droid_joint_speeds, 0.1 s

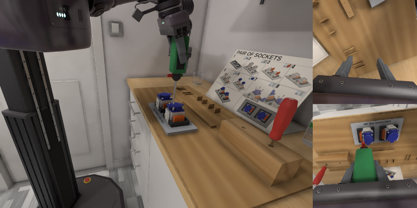R joints 115 19 -101 106 -71 5 150, 482 23 256, 30 16 -94, -48 88 0, 42. L joints 124 57 -135 104 -74 9 -140, 464 356 151, 0 9 -100, -100 2 0, 60. Torso joints 837. Base. Camera 512 -476 317, -17 90 -41, 98 21 5

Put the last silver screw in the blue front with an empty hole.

[-0.06, -0.01, -0.03, 0.01, 0.03, -0.07, 0.00, 0.71, 0.00, 0.00, 0.00, 0.00, 0.00, 0.00, 0.00, 0.46, 0.000, 0.000, 0.000, 0.00]
